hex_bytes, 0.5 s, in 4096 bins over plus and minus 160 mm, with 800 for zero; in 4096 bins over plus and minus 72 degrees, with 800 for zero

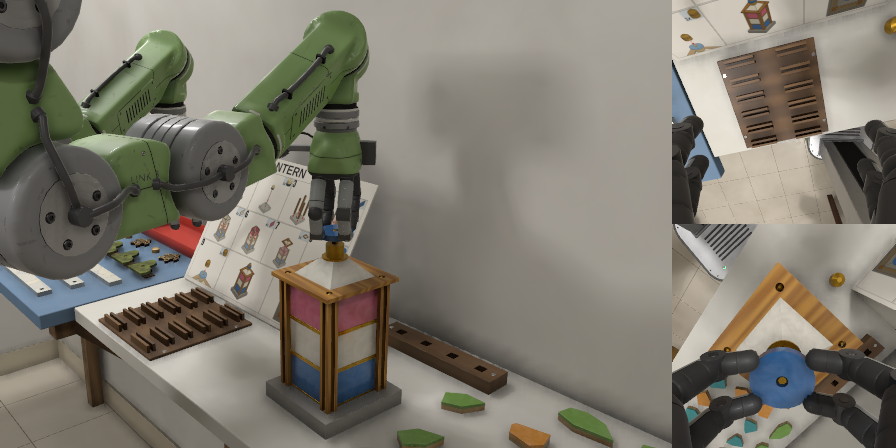R 3 304 900, 0 100 -2, 14 2 99, 32, tips 19 -25 130, 18 23 130, -18 22 130, -18 -25 130. L -276 338 1139, 0 100 0, 46 0 -89, 126, tips 18 74 147, 18 -74 147, -18 -74 147, -18 74 147. Base. Camera 561, 0 30 95, 100 -1 0

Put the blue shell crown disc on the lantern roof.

80880184E800800800DD6800800800800800800800800800800803801800800800800800800000800800800800800800800800800800800800800800800
